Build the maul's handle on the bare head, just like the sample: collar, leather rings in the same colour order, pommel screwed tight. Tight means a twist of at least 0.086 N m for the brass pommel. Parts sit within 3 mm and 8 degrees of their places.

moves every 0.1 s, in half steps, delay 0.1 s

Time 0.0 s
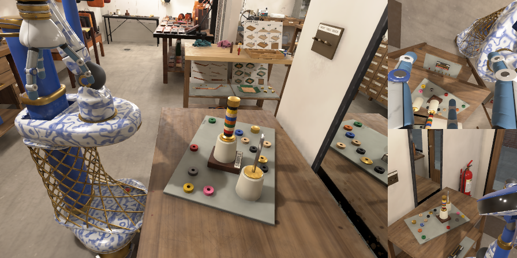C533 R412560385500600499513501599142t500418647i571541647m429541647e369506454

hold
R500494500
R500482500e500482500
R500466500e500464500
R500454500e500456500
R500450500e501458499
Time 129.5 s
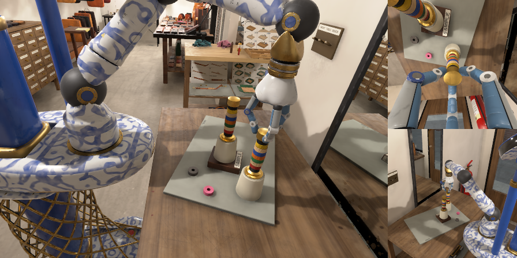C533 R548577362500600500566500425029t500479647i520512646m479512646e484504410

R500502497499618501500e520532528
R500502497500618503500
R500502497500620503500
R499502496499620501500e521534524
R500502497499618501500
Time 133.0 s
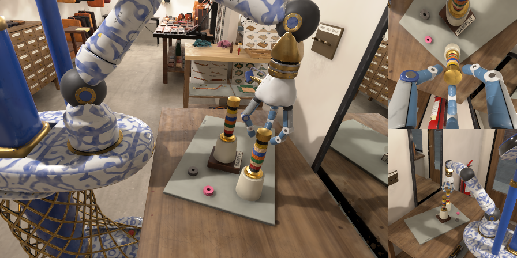C533 R548577361500600500598500522045t500469647i526515646m474515646e479497401

R499500499500386497500
R500498500500386497500e488490478
R500498500500386500500
R500500500500384500500
R499500499501386499500
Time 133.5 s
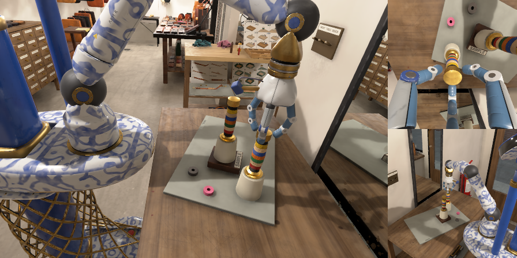C533 R548577361499600500516500599045t500469647i526515646m474515646e476494394

R500498500500386497500e492492483
R501498501500386497500
R499500501500404500500t500505500i496498500m504498500
R499500499500434500500
R500500500500462500500t500505500i496498500m504498500
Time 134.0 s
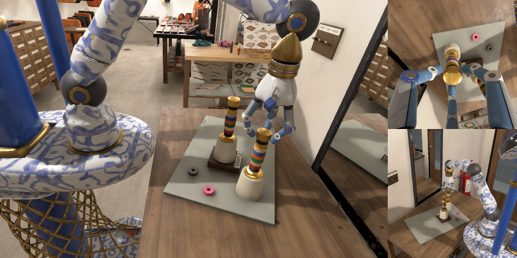C533 R548577361499600500435499576041t500472647i524515646m475514646e474493389

R500500500500480500500t500505500i496497500m504498500
Rt500505500m504498500
R500498500501504499500t500500499i496497500m500501500
R500498500500520500500t500503498i497498498m504497498
R500500500500536500500t500508496i490495495m511493495
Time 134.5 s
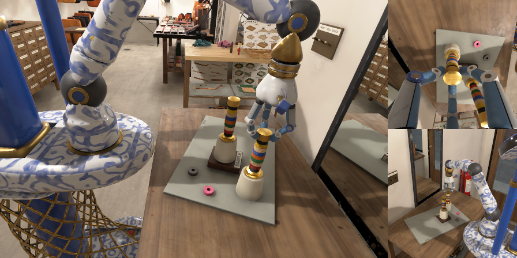C533 R548577361500600501428499569034t500476647i521512647m478513647e474493389

R500502500500562500500t500510497i488494495m512492495
R500500500500594500500i489495495e506506522
R500500500499612501500t500509497i487494495m513491494
R501502501500618503500t500510496i486493493m515490493
R500502500500620503500t500512495i484492492m516489492
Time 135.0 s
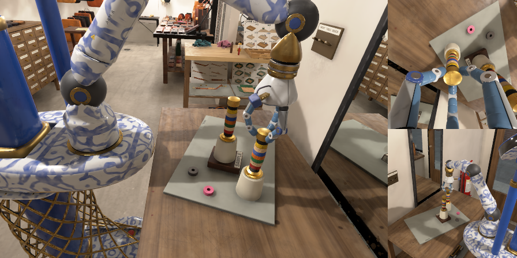C533 R548577361500600500497500600031t500478646i520511646m479513646e476494394

R500500500499618501500e511510527
R501502501499620501500i483493492
R501502499500618500500
R501502499501618501500e514516528
R500502500501618501500
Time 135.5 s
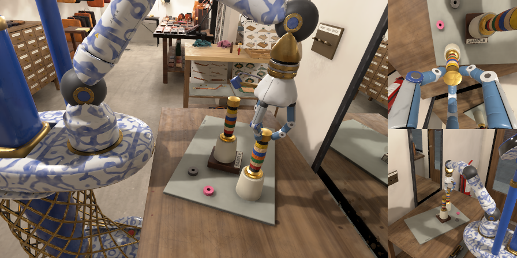C533 R548577361500600500593500536030t500478646i520511646m479512646e479497401

R501504499500618503500
R500504497500620503500e518522529
R501504499499620501500i483494492
R501506499500618500500
R499506496500618500500e518526529
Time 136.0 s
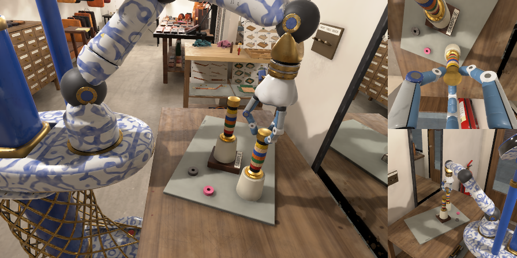C533 R548577362500600500573500432030t500478646i520511646m479512646e483502409

R497504497500620503500
R499506499500610503500
R499506499501596501500i482495492m515489492e517528522
R497504500500582500500
R497504500500570500500
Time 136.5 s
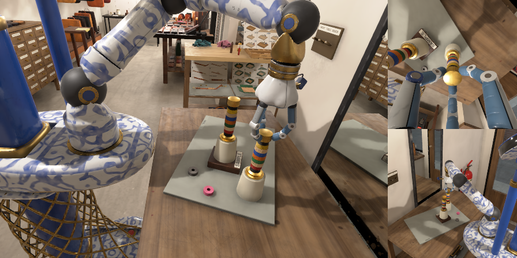C533 R548577361500600500486500401030t500478646i521511646m480513646e487509415

R497504500501558501500
R497504500501546501500
R499504501501530501500i481496493m513488493
R499504501
hold
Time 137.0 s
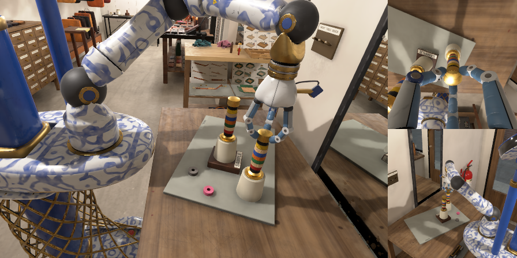C533 R548577361500600500452500412030t500478646i521511646m480513646e488511417

hold
Rt500508497i487496495m510491495
Rt500502499i496499499m503497499
Rt500499500i501500500m499500500
Rt500498500i501501500m499500500
Rt500498500i501501500m499501500
Rt500497500i501501500m498501500
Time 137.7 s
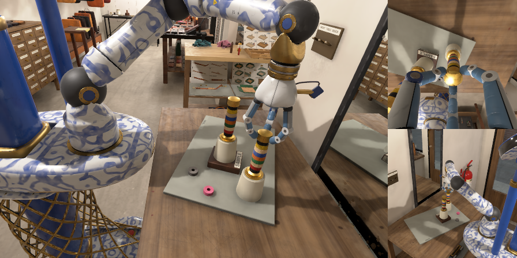C533 R548577361500600500452500412034t500477646i523513646m479514646e488512417

Rt500494500i503503500m495502500
Ri504503500
Rt500496500i503502500m497501500
Ri501501500
R500494500t500495500i503502500m496501500
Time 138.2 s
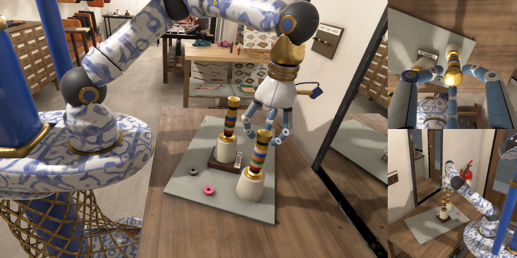C533 R548578361500600501452500412045t500470646i527516646m474516646e488512417

R500474500t500490500i507504500m492504500e499498501
R497450500t500486500i512507500m487507500
R494426500t500486500i512507500m488507500
R483414502t500491501
R461420508
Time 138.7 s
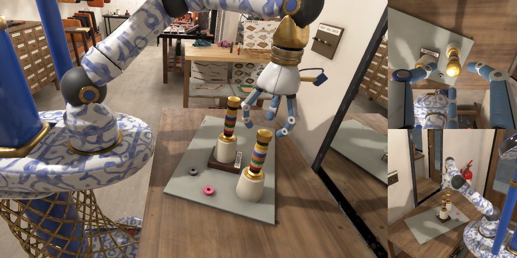C533 R546563362500600500452500412076t500453646i540523647m460523646e485507415

R437434514e448464517
R421452517e438466530
R417468519e435468532
R428482516
R446490512
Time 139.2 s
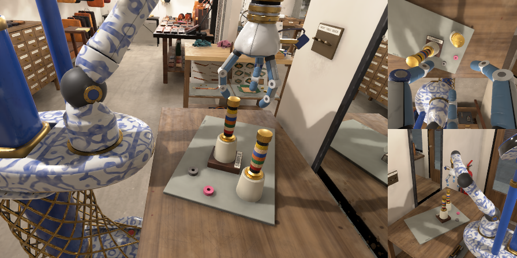C533 R529551365501600500452501412080t500452647i541524646m459524646e468498422

R471496507
R491500502
hold
hold
hold
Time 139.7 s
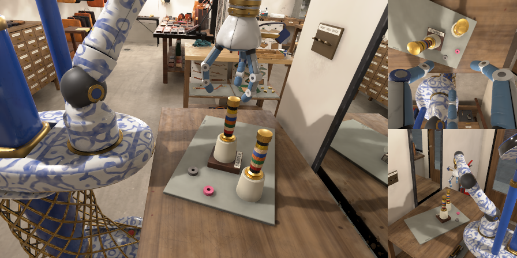C533 R523550367500600501452501412080t500452647i541524646m459524646e466497423

hold
hold
hold
hold
hold
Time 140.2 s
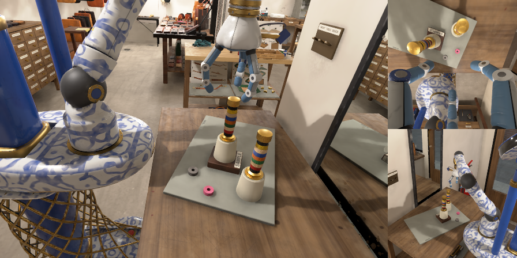C533 R523550367500600501452500412080t500452647i541524646m459524646e466497423

hold
hold
